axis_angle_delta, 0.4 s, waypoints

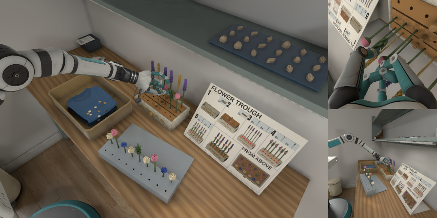R 877 -18 194, 69 -58 -43, 64 76 -1, 42, tips 0 -25 148, -11 3 116, 19 26 146, -18 25 146, 21 7 90. Base. Camera 379 -506 847, 46 46 -76, 72 -69 2

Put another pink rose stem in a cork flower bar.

position: -0.7 0.5 0.1; gripper: 4.4; thumb: 0.0 0.0 -0.1; index: -0.2 0.1 -0.4; middle: 0.0 0.0 0.0; ring: -0.1 0.1 0.1; little: -0.1 0.0 0.3
base: 0.0 0.0 0.0
